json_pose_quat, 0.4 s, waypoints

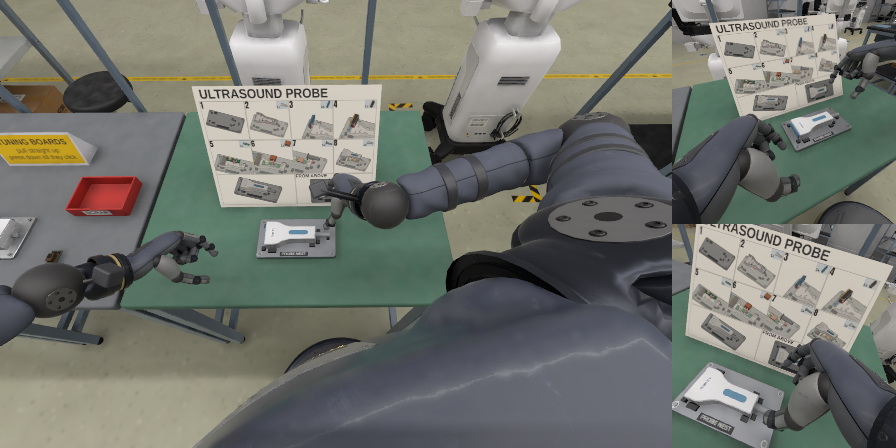R 416 -175 123, 19 36 -91, 89 -46 0, 47, tips 15 4 124, 15 89 125, 7 43 75, -10 40 66, -22 39 60. L 404 100 133, -31 -47 -82, -83 55 -1, 25, tips 15 -19 125, 15 -74 125, 7 -44 74, -10 -40 66, -21 -39 60. Base. Head -28 61. Camera 107 -31 666, 43 -23 -88, -47 -88 0
{"right": {"position": [0.416, -0.175, 0.123], "rotation": [0.110, -0.836, -0.508, -0.178], "gripper": 0.047, "thumb": [0.015, 0.004, 0.124], "index": [0.015, 0.089, 0.125], "middle": [0.007, 0.043, 0.075], "ring": [-0.010, 0.040, 0.066], "little": [-0.022, 0.039, 0.060]}, "left": {"position": [0.404, 0.100, 0.133], "rotation": [0.260, 0.450, -0.842, 0.142], "gripper": 0.025, "thumb": [0.015, -0.019, 0.125], "index": [0.015, -0.074, 0.125], "middle": [0.007, -0.044, 0.074], "ring": [-0.010, -0.040, 0.066], "little": [-0.021, -0.039, 0.060]}, "base": [0.000, 0.000, 0.000], "head": [-0.491, 1.068]}

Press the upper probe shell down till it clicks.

{"right": {"position": [0.416, -0.177, 0.121], "rotation": [0.109, -0.836, -0.507, -0.178]}, "left": {"position": [0.405, 0.101, 0.133], "middle": [0.006, -0.044, 0.074]}, "base": [0.000, 0.000, 0.001]}
